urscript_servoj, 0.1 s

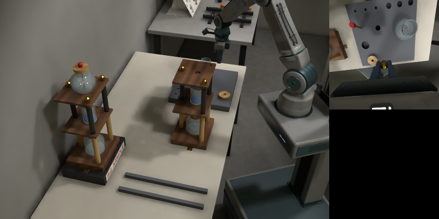R joints 57 29 -12 111 9 41 -42, 245 -437 181, 0 -1 -100, -54 -84 0, 19. Torso joints 533. Base. Camera 944 1205 1325, -18 -75 -64, -97 25 -2
servoj([0.9958, 0.5100, -0.2181, 1.9312, 0.1635, 0.7089, -0.7385])
rq_move(211)
set_torso([0.533])
set_base([0.000, 0.000, 0.0000])

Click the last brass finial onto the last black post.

servoj([0.8939, 0.3891, -0.2322, 1.9935, 0.1264, 0.7643, -0.6368])
rq_move(230)
set_base([0.000, 0.000, -0.0003])
